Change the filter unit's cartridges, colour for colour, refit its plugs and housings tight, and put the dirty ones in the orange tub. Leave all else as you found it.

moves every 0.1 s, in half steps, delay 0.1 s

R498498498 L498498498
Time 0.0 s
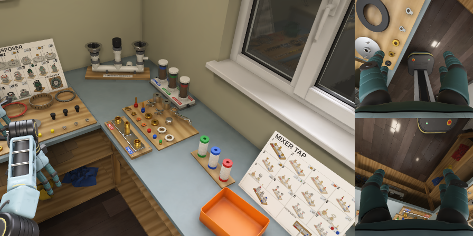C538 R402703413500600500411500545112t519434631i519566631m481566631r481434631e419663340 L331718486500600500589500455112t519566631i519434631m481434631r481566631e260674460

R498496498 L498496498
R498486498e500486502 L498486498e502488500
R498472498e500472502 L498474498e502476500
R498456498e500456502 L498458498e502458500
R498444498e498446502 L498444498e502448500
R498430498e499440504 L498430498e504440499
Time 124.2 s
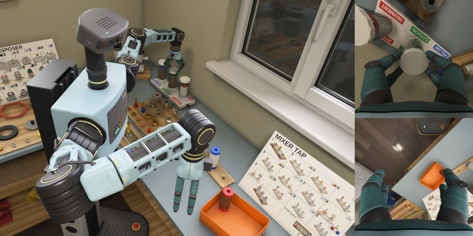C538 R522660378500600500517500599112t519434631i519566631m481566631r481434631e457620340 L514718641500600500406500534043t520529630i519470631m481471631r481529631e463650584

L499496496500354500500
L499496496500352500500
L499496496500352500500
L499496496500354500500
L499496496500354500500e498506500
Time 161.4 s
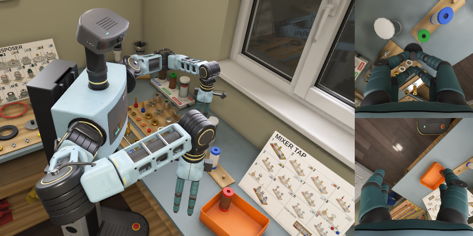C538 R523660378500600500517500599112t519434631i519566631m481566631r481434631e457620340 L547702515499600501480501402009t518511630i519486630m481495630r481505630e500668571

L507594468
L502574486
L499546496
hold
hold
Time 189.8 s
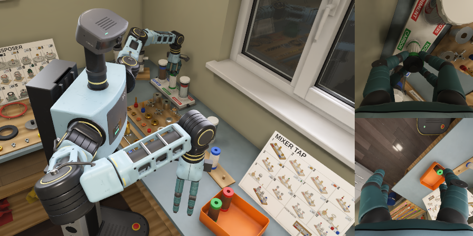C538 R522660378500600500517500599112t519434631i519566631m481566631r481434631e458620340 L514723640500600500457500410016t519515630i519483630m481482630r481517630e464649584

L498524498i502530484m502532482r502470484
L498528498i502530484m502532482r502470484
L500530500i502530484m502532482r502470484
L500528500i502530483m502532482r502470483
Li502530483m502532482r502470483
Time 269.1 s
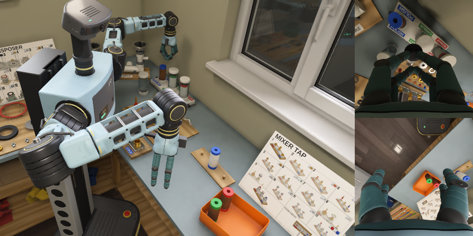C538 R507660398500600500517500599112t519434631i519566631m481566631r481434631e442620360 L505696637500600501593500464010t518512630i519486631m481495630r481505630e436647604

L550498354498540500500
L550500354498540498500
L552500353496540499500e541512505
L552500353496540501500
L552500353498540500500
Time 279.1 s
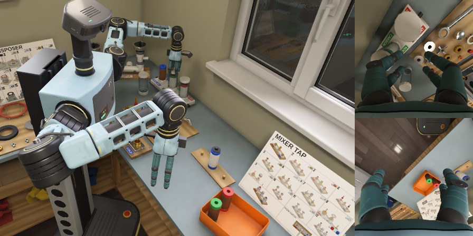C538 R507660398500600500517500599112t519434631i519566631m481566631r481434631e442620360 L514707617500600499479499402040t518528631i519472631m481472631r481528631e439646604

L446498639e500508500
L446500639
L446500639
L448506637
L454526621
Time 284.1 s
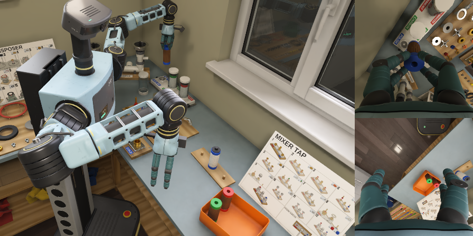C538 R506660398500600500517500599112t519434631i519566631m481566631r481434631e442620360 L502683644500600501477501403013t519514628i519486629m481480630r481521631e440645604

L535498348
L535500348496506501500
L533500348
L535500348496506501500e517508503
L535500348498506500500e529512505
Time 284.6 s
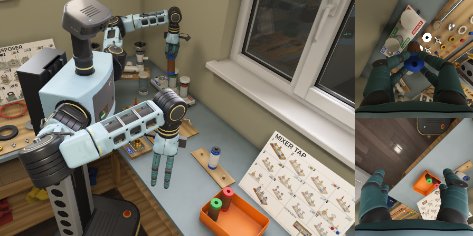C538 R507660398500600500517500599112t519434631i519566631m481566631r481434631e442620360 L510683615500600501474501404012t519514628i519486629m481480630r481521631e436645603

L535500348498506500500
L535500348498506500500
L535500348496506501500
L535500348
L535500348496506499500
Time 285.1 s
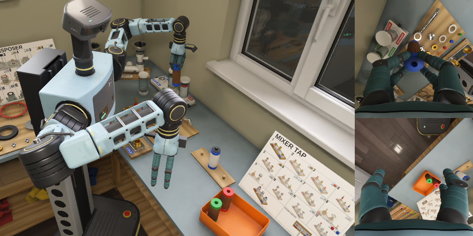C538 R507660398500600500517500599112t519434631i519566631m481566631r481434631e442620360 L517683586500600501470501405012t519514628i519486629m481480630r481521631e444646604

L535500348498506498500
L535500348498506498500
L535498348498506500500
L533498348498506500500
L533498348498506500500e633518447
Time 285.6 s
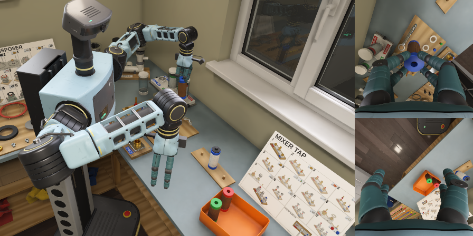C538 R507660398500600500517500599112t519434631i519566631m481566631r481434631e442620360 L525683557500600501467501406012t519514628i519486629m481480630r481521631e464649602

L533500348498506500500e631512435
L533500350
L533500350498506500500
Re502500502 L533498350e610492404
L535498350498506498500e596474398
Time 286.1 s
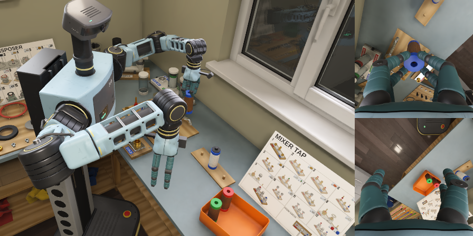C538 R507660398500600500517500599112t519434631i519566631m481566631r481434631e441620360 L532683528499600501463500407012t519514628i519486629m481480630r481521631e489653589

L535498350500506498500e586466394
L533498350500506498500e578474385
L534500352500506498500e570478375
L534500352
L536500352498506498500
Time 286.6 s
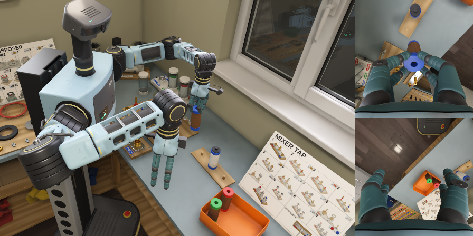C538 R507660398500600500517500599112t519434631i519566631m481566631r481434631e441620360 L539683498499600501460501408012t519514628i519486629m481480630r481521631e507648568

L536498352
L534498352498506498500
L534502352498506498500
L534514356
L532530363497506496500
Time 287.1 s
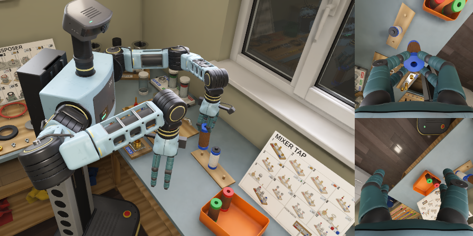C538 R507660398500600500517500599112t519434631i519566631m481566631r481434631e441620360 L547683469499600501457500410012t519514628i519486629m481480630r481521631e515645539

L528558388
L520580415
L512584449500502498500e485528438
L506570477
L503546493
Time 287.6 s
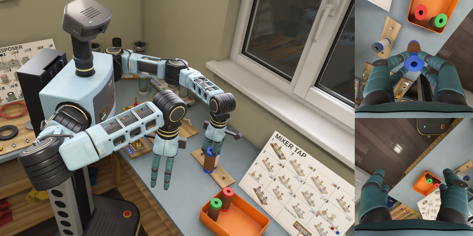C538 R507660397500600500517500599112t519434631i519566631m481566631r481434631e441620360 L551695450499600501455500411012t519514628i519486629m481480630r481521631e512648516

L500524500
hold
hold
hold
hold
hold
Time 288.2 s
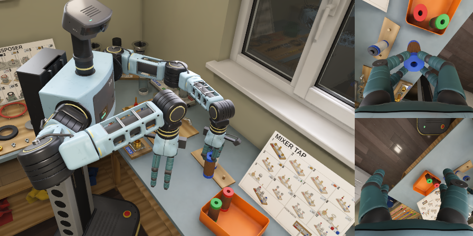C538 R507661397500600500517500599112t519434631i519566631m481566631r481434631e441620360 L552700449500600501455500411012t519514628i519486629m481480630r481521631e512650514

hold
L497498507
hold
L497498507
hold
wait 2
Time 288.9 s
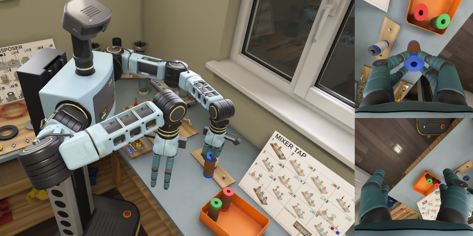C538 R507660398500600500517500599112t519434631i519566631m481566631r481434631e441620360 L552700450500600501455500411012t519514628i519486629m481480630r481521631e512650515

B504496500
B512488500
B523477500
L503502493500500500500 B533468500
B540461500
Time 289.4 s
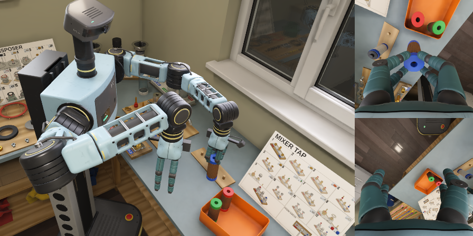C538 R509660394500600500517500599112t519434631i519566631m481566631r481434631e445620355 L555699446500600500455500411012t519514628i519486629m481480630r481521631e516651509

B542458500
L498498500 B541459500
B538463500
B531470500
B521479500
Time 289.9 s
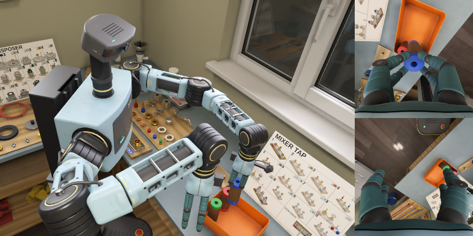C538 R529661366500600501517500599112t519434631i519566631m481566631r481434631e462620331 L574700418500600500455500411012t519514628i519486629m481480630r481521631e533651486

B510490500
hold
hold
hold
hold
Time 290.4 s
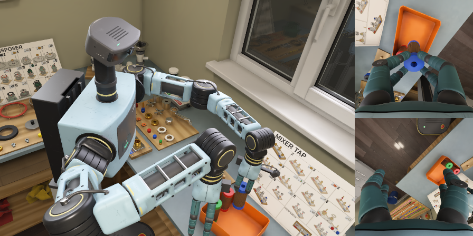C538 R531660363500600500517500599112t519434631i519566631m481566631r481434631e467620324 L577699415500600500455500411012t519514628i519486629m481480630r481521631e538650481

hold
hold
hold
hold
hold
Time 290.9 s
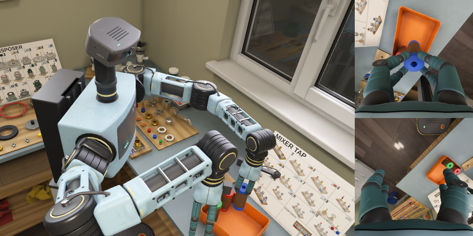C538 R532661362500600500517500599112t519434631i519566631m481566631r481434631e467620324 L577700414500600500455500411012t519514628i519486629m481480630r481521631e538651480

hold
hold
L498512502
L498528502
L498558502
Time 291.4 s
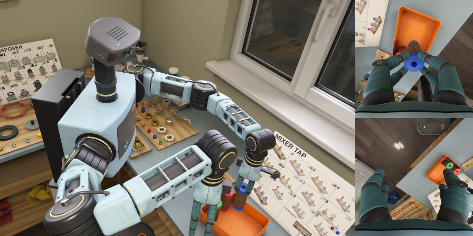C538 R532661362500600500517500599112t519434631i519566631m481566631r481434631e467620324 L577701414500600500455500411012t519514628i519486629m481480630r481521631e538651480

L500584500
L502606498
L501616496
L501610496
L500594498
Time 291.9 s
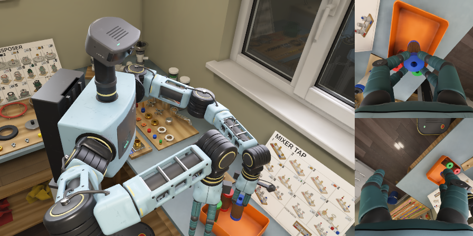C538 R532660362500600500517500599112t519434631i519566631m481566631r481434631e467620324 L578716413500600500455500411012t519514628i519486629m481480630r481521631e537659478

L500568500
L498546502
L498530502
L498522502
L498514502
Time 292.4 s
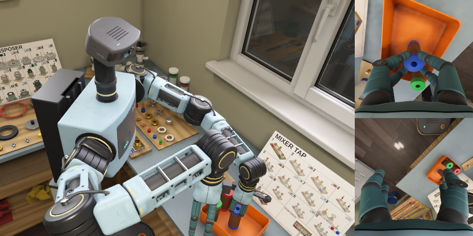C538 R532660362500600500517500599112t519434631i519566631m481566631r481434631e467620324 L578731413500600500455500411012t519514628i519486629m481480630r481521631e534665475

hold
hold
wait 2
Lt499488495i500524487m500529486r500469485
L496500503t499498499i500510495m500515494r500483493
L497498505t499510502i500493501m500498499r500501499
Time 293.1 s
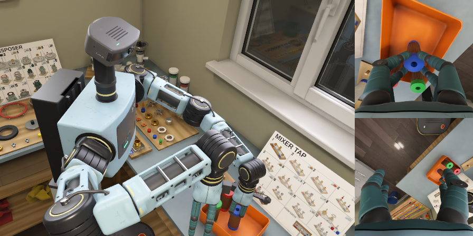C538 R532661362500600500517500599112t519434631i519566631m481566631r481434631e467620324 L578732413500600500455500411012t519514628i519486629m481480630r481521631e534666474

L497494505t499514503i500486502m500492501r500507500
L499482504t499514503i500485502m500491501r500507500
L497466505i500486502m500491501r500507501e507478507
L496438511t500502500i500494500m500496500r500503500
L492420524i500499500m500499500
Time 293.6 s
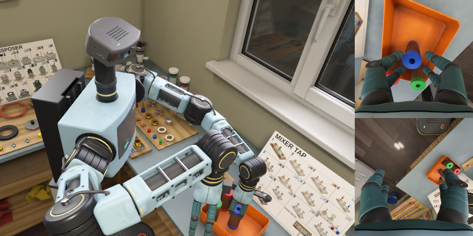C538 R532661362500600500517500599112t519434631i519566631m481566631r481434631e467620324 L579729413500600500455500411043t518530631i519471631m481471631r481529631e535665476

L489418555i500502500m500501500r500499500
L482432588t500499500
L479456617
L476476632e510494644
L473490638e499498640
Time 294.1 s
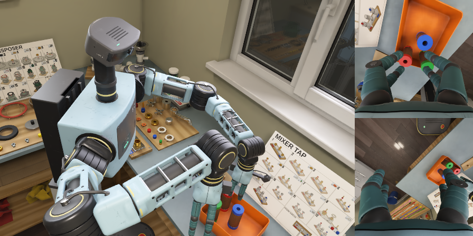C538 R532660362500600500517500599112t519434631i519566631m481566631r481434631e467620324 L576716426501600500454500411041t518528631i519472631m481471631r481528631e540660492

L473498638e487498638
L473500640
L473500640
L473500640
L473500640
